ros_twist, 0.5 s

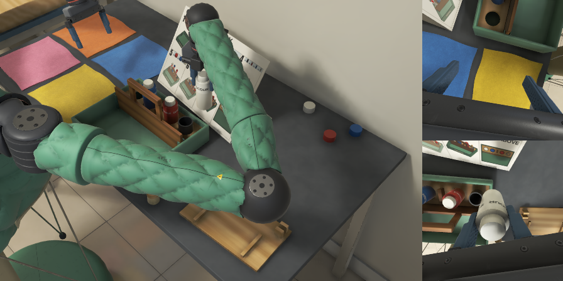R 527 -429 1058, 0 -1 -100, 6 -100 1, 47. L 584 37 1025, -9 -39 -92, -98 22 0, 110. Base. Camera -373 -985 1929, 59 35 -72, 51 -86 0

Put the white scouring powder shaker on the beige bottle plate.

right_twist: {linear: {x: 0.017, y: 0.211, z: 0.004}, angular: {x: 0.01, y: -0.01, z: 0.13}}
right_gripper: {position: 0.037}
left_twist: {linear: {x: 0.000, y: 0.000, z: 0.000}, angular: {x: 0.00, y: 0.00, z: 0.00}}
left_gripper: {position: 0.110}
cmd_vel: {linear: {x: 0.000, y: 0.000}, angular: {z: 0.000}}
